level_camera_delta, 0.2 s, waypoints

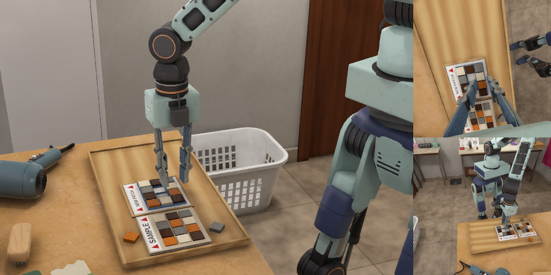R -66 595 1035, 0 100 0, 92 0 39, 31. Base. Camera 653, 0 44 90, 100 0 0

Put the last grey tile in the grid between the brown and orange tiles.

R519494473500481500500
